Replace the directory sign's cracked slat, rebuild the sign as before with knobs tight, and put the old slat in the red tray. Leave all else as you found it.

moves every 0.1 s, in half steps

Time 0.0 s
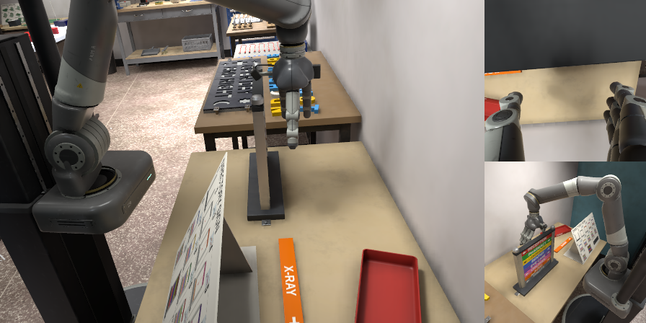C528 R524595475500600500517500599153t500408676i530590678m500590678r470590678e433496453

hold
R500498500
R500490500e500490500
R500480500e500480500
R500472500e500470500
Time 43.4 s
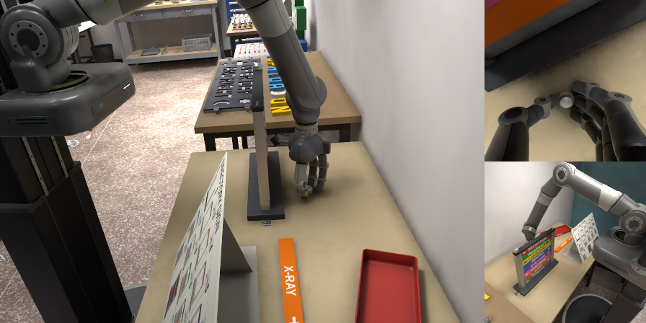C528 R532646478500600500548500588029t500474675i530521676m500527678r470521677e486492458

Rt500494500i500507501m500506500r500508501
Ri500507501r500507501
Rt500496500i500505501m500505500r500506501
Ri500503501
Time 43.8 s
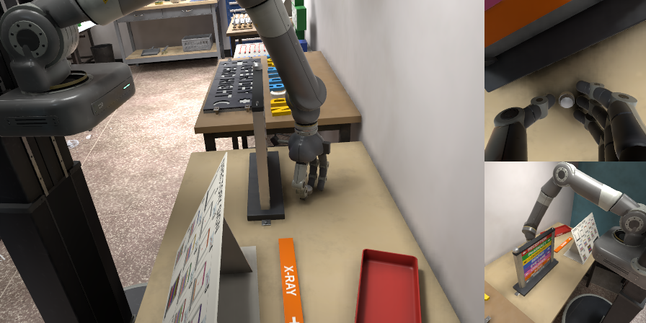C528 R532646478500600500548500588040t500469675i530528677m500532678r470528678e486492458

Ri500502501
hold
hold
R500468500m500499500
R500432500500506500500t500498500i500503500m500499500r500502500
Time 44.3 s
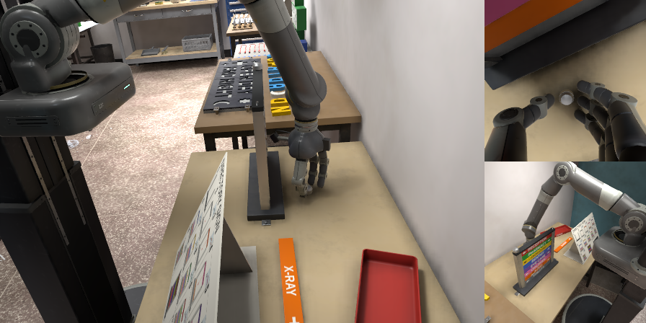C528 R533642478501600500549500587042t500468675i530529678m500533678r470529678e486490457

R500410500500532500500
R498406500500560502500i500502500m500499500
R500406500500580502500
R500406500500592502500
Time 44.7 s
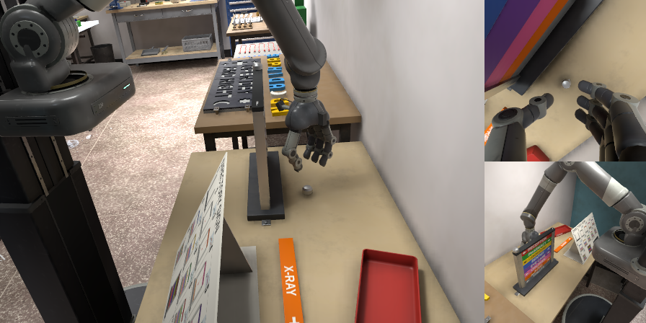C528 R532621478501600500584500554042t500467675i530532678m500532678r470531678e478474459

R500404500500596502500
R500406500500594502500
R500406500500594502500
R500406500500594502500
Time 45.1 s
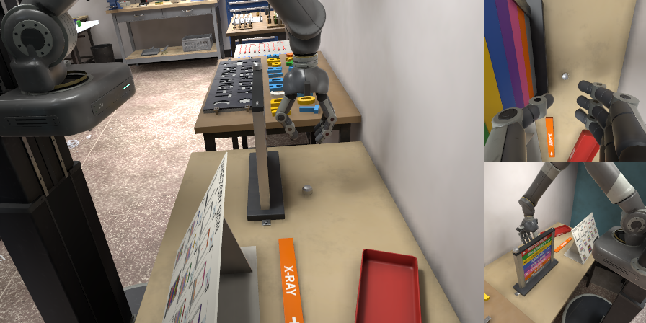C528 R532600478500600501599500483042t500466675i530532678m500532678r470531678e467460465

R500406500500594502500
R500408500498594502500
R500408500498594502500
R500408502500594500500
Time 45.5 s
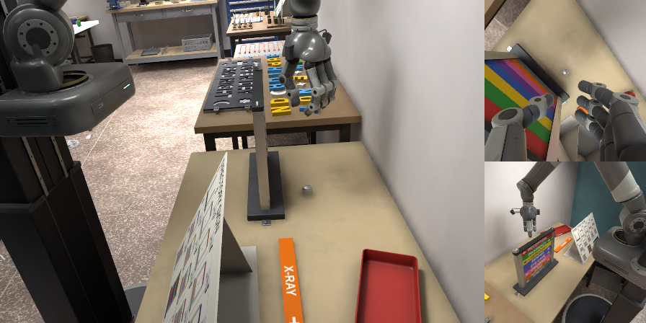C528 R532579478500600501562500421042t500466675i530532678m500532678r470531678e456450471

R498410504500594500500
R497416508498596502500
R491428517498594502500
R486438529498592502500
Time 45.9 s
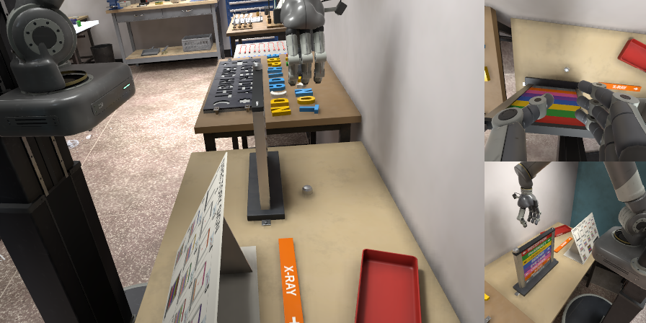C528 R530561481500600500493500400042t500466675i530532678m500532678r470531678e445444476

R475444550500578502500
R463450573500562500500
R452468594498552500500
R445486606498546502500
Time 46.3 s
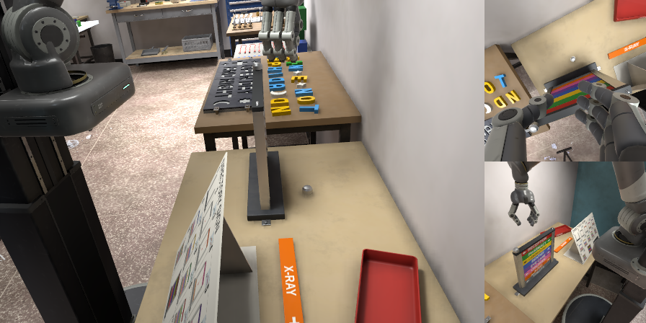C528 R522552499501600500448501415042t500466675i530532678m500532678r470531678e435440482

R442498610500544502500
R442500610500542500500
R442500610500542500500
R445504606500540502500
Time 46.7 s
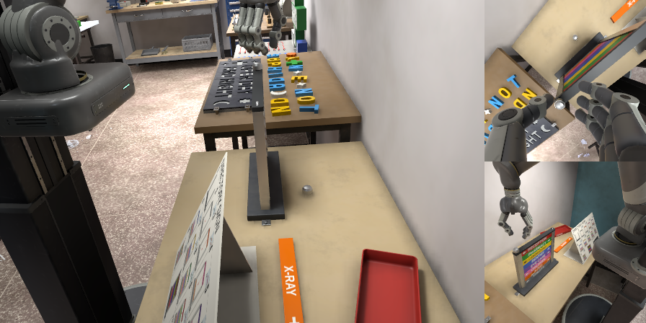C528 R509552523500600500423500436042t500466675i530532678m500532678r470531678e426440491

R459520579500530502500
R477534546500516500500
R491526517502508500500
hold
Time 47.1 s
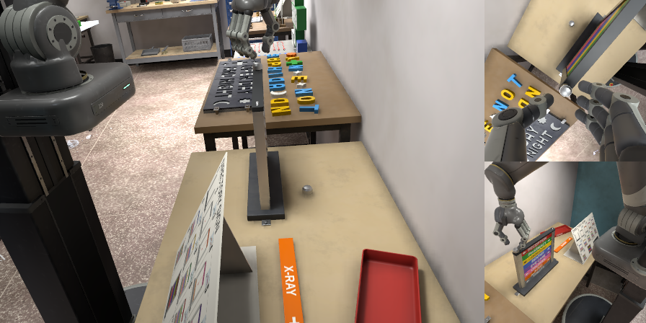C528 R504557532500600500416500446042t500466675i530532678m500532678r470531678e424443497

R500500498
R498500500500498500500
R500504500t500502500i500498500m500498500r500498500
R500520500500502500500t500506499i500497500m500497500r500497500
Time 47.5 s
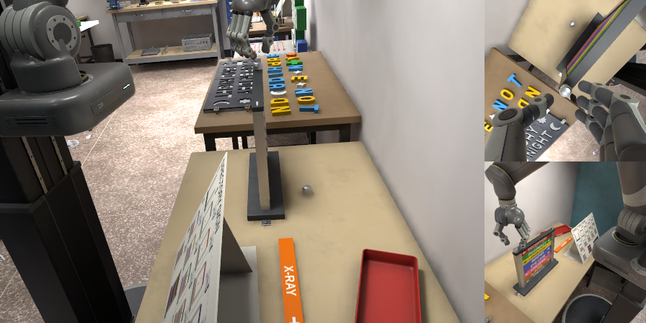C528 R504558532500600500416500446041t500467675i530531678m500531678r470530678e424443497

R500536500500504500500t500502500i500498500m500498500r500499500
R498544500500504500500t500508498i500495499m500496499r500496499
R500540500500504500500t500501501i500497500m500497500r500498500
R500524498t500503501i500496500m500496500r500496500
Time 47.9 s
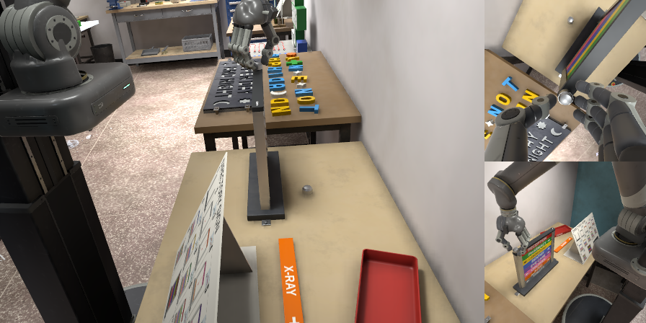C528 R504567532500600500414500448032t500472675i530527678m500527677r470527677e426446500

Rt500502502i500496501m500497501r500497501
Rt500504501i500496501m500496501r500497501
Rt500504500i500496500m500496500r500496500
Rt500508498i500496499m500496499
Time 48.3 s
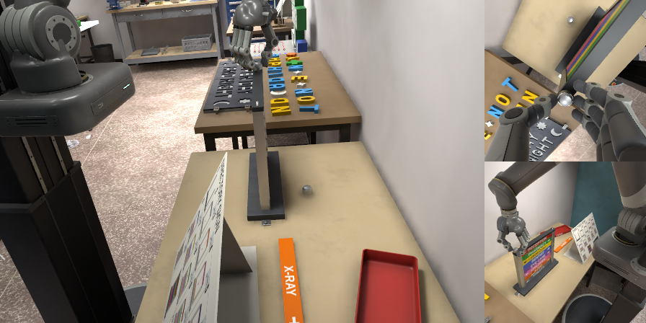C528 R504567532500600500414500448027t500474676i530523678m500525679r470524678e426446501

Rt500519492i500491496m500490496r500491497
Rt500526488i500488495m500486495r500488495
R498500498500494500500t500520491i500492497m500488496r500492497
R498500498500454500500t500517494m500486496r500496499
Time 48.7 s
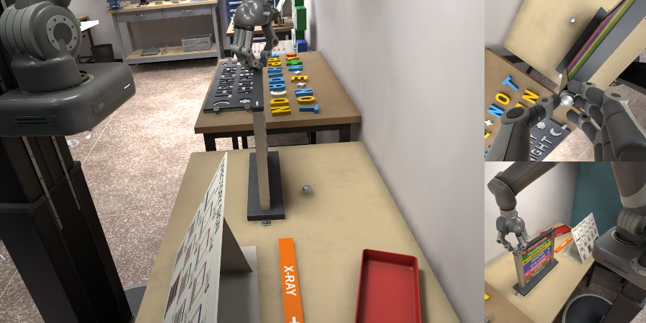C528 R504567533500600500418500443023t500480674i530512674m500526678r470513674e426446500

R496500496500412500500t500512496i500500501m500486496r500501501
R496500494500394500500t500510497i500502501m500486496r500502501
R498500494500390500500t500508497i500503501m500489497r500503501
R500500496500390500500t500506499i500504502m500491498r500504502
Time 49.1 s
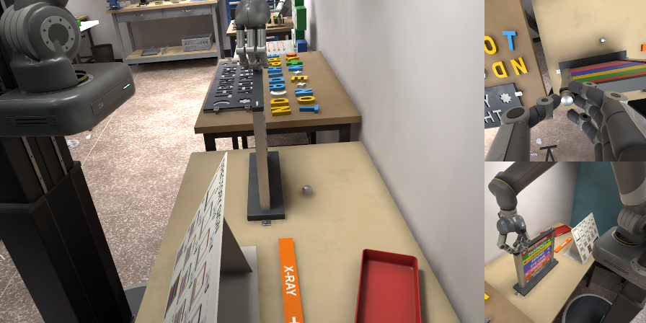C528 R504567533500600500484500401024t500479674i530514675m500526678r470515675e430444494

R500500496500392500500t500504499i500504502m500492498r500504502
R502502496498392500500t500503499m500492498
R502502498498390500500t500502500i500503501m500493498r500503501
R502502498500390500500t500501500i500503501m500494499
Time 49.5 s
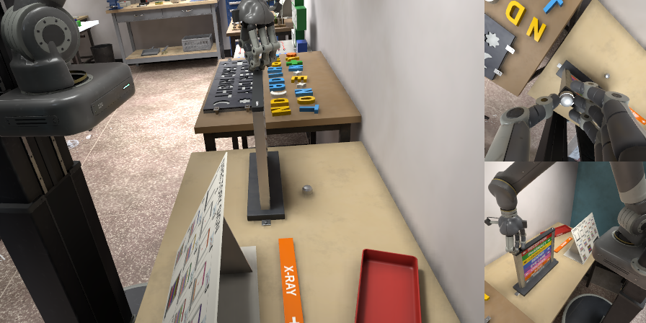C528 R504567533500600500562500422025t500478675i530518677m500526679r470519677e434443489

R502500498500390500500t500500501m500495498r500503500
R502500498500390500500m500495499
R502502500500390500500i500502500m500496499r500502500
R500502500500392500500t500501499
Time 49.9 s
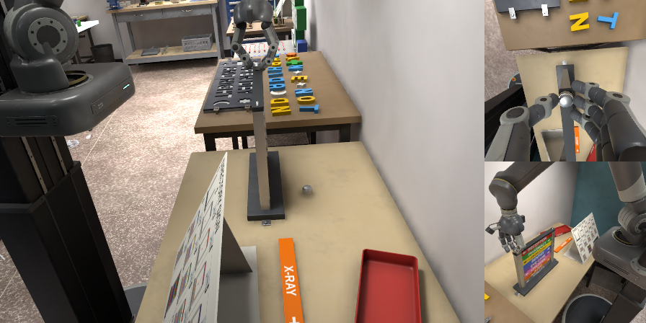C528 R504567532500600500599500484025t500476676i530520678m500525678r470521677e438442484

R500502500500392500500
R502502500500390500500t500502499m500496499
R502502500500392500500t500505498i500498499m500494498r500499500
R502500500500394500500t500510497i500496499m500493498r500497499
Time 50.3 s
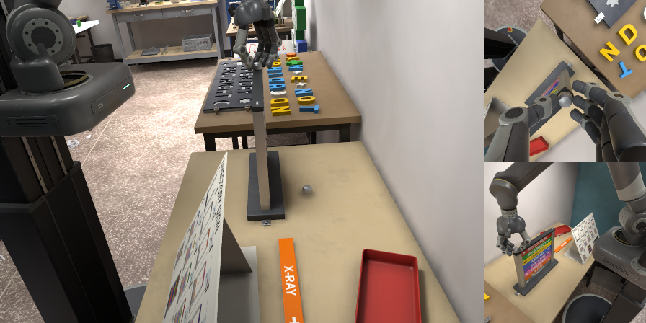C528 R504567532500600500572500570025t500475676i530520677m500524678r470521677e442442479

R502500500500396500500t500515495i500494498m500491497r500494498
R502500500500396500500t500516495i500494499m500490497
R502502502500396500500t500514495i500497499r500496499
R502502504500396500500t500511496m500492497r500499500
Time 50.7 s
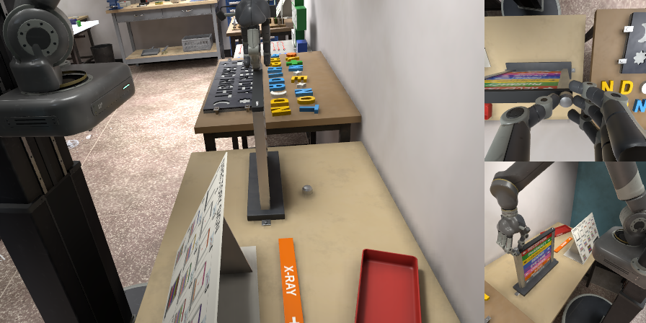C528 R504567532500600500510500599024t500478675i530515676m500524678r470516675e445443474

R502500504500396500500t500507498i500502501m500493498r500502501
R502500504500396500500t500504499i500504502m500494499r500504502
R500500506500396500500t500503500m500495499
R500502506502396500500t500502499i500504501r500503501
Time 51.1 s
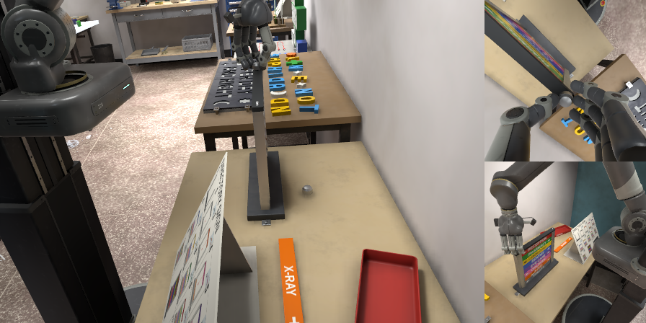C528 R504567532500600499436501577025t500476676i530517677m500524678r470519677e449444469

R500502504502396500500t500502499m500496498r500503500
R500502504500416500500t500501499i500501500m500498499r500501500
R498502504500450500500t500501500i500498500m500501500r500499500
R498502504500476500500t500499500i500499500m500502500r500499500
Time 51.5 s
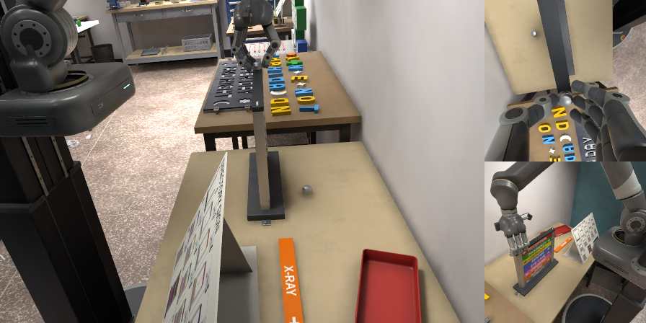C528 R504567532500600500403500524027t500475676i530519678m500525678r470520677e452446465

Rt500498500i500502500m500503500r500502500
Rt500497500i500504500m500504500r500504500
Rt500494500i500509500m500506500r500507500
Rt500494499i500509500m500503500r500507500
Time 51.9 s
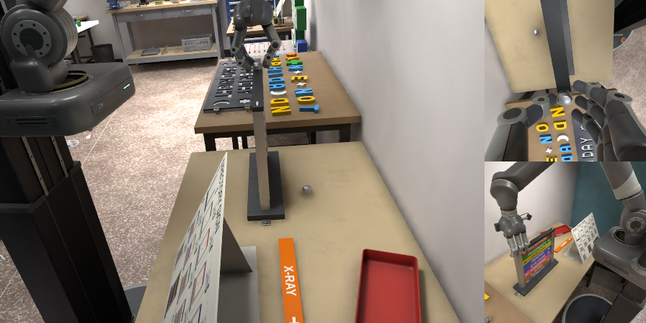C528 R504567532500600500403500523036t500471676i530524678m500529678r470525677e452446466

hold
Rt500498500r500503501
R500498498500524500500r500502501
R500498498500566500500
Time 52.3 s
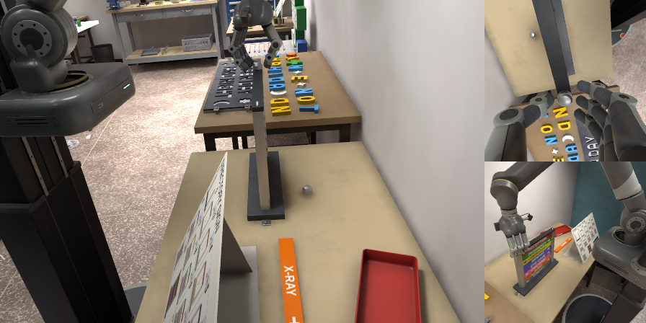C528 R504567532500600500407500537040t500468676i530529678m500530678r470529678e452446466

R500496500500594500500t500501500
R500496502500602500500
R500496500500602500500
R500498498500604500500
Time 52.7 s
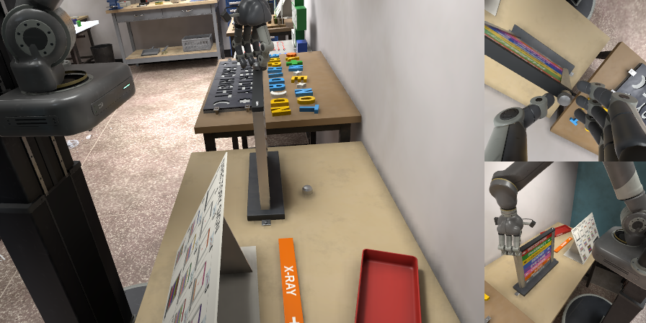C528 R504566532500600500460500592039t500468676i530529678m500530678r470529678e448444470

R500498500500604500500
R498498500500602500500
R498498500500602500500
R500500500500602500500
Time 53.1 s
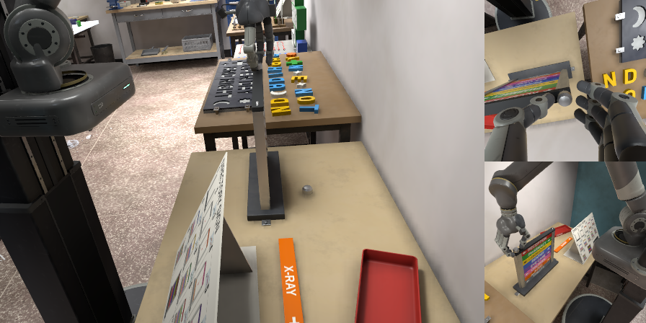C528 R504566532500600500538500593039t500468676i530529678m500530678r470529678e445443475

R500500500500602500500
R500500500500604500500
R500500500500604500500
R500500500500604498500
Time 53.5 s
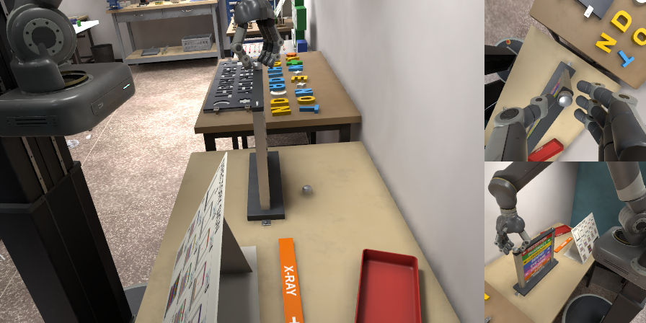C528 R504566532500600500593500537039t500468676i530529678m500530678r470529678e441442479

R500500500500602498500
R500500498500604500500
R500500498500606500500
R500500500500608500500
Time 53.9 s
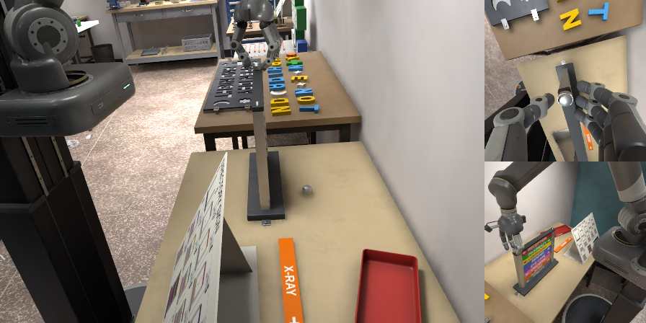C528 R504566532500600500591500458039t500468676i530529678m500530678r470529678e438442484

R498500500500608500500
R498500500500608500500e478502528
R500500500500608498500
R500500500500608498500
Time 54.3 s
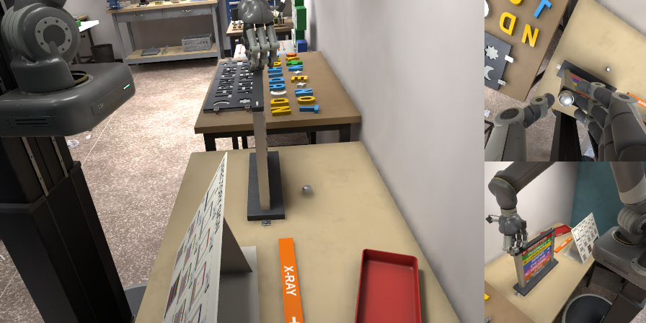C528 R504566532500600500530500405039t500468676i530529678m500530678r470529678e433443489

R500502500500608500500t500503500i500499501m500498500r500497500
R500502498500608500500t500505500i500496501m500495500r500495500
R500502500500608500500t500505500i500496500r500495500
R500504500500608500500t500505500i500494500m500495500r500495500
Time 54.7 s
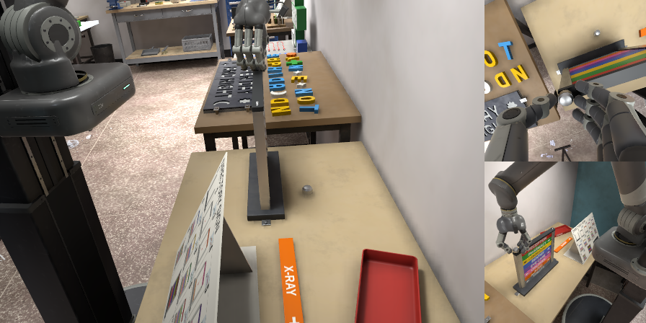C528 R504567532500600500449500414031t500472676i530526678m500526678r470525678e430444495

R500504500498606500500t500501500i500498500m500499500r500499500
R500502500498570500500t500510496i500494498m500495498r500495498
R500500500500526500500t500521492i500489496m500489496r500489496
Rt500526489i500486495m500486495r500486495
